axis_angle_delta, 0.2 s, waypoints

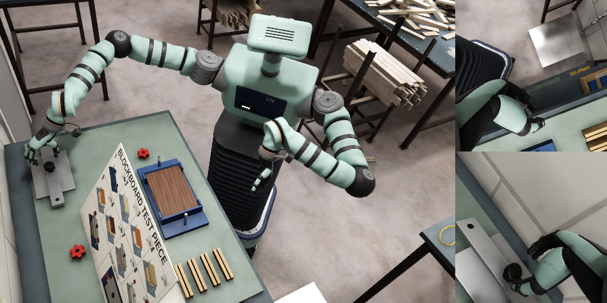R 598 -565 921, 0 0 -100, 82 -57 0, 48, tips 12 9 104, 18 69 105, 4 69 105. L 453 89 948, 83 -23 -52, 47 -23 85, 13, tips 13 -26 104, 18 -52 105, 4 -52 105. Base. Camera 1129 102 1830, -66 -12 -74, -32 94 14

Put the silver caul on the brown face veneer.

right position: -0.1 -0.1 -1.5; gripper: 4.8; thumb: 0.0 0.0 0.0; index: 0.0 -0.1 0.0; middle: 0.0 0.0 0.0
left position: 0.0 0.0 0.0; gripper: 1.3; thumb: 0.0 0.0 0.0; index: 0.0 0.0 0.0; middle: 0.0 0.0 0.0
base: 0.0 0.0 0.0
